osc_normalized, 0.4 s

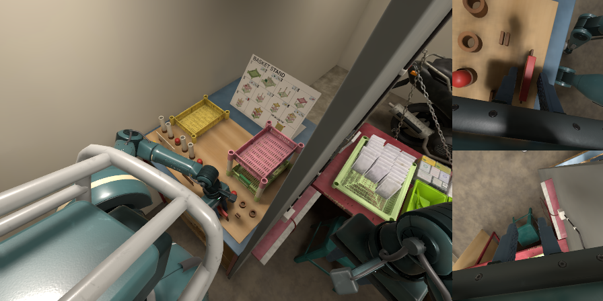R 359 -162 471, 0 0 -100, 0 100 0, 32. L 336 160 50, 6 -35 -94, -99 -15 0, 32. Base. Camera 140 -69 897, 37 44 -82, 81 -59 5

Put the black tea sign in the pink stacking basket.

[0.000, 0.000, 0.000, 0.000, 0.000, 0.000, 0.42, 0.004, 0.003, -0.002, 0.000, 0.000, 0.000, 1.00, 0.000, 0.000, 0.000]
